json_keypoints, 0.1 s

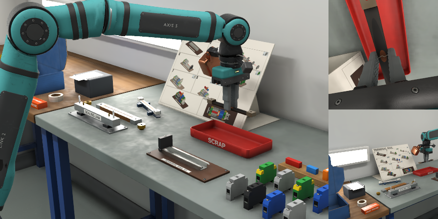R 509 -605 121, 0 0 -100, -84 55 0, 17. Camera -1008 -910 635, 90 30 -32, 31 -95 -3
{"arm": {"points": [508.9, -605.5, 241.2, 524.1, -615.4, 121.1, 493.2, -595.0, 121.2]}}

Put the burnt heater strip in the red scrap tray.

{"arm": {"points": [506.6, -611.5, 178.6, 514.7, -616.8, 58.6, 498.0, -605.8, 58.6]}}
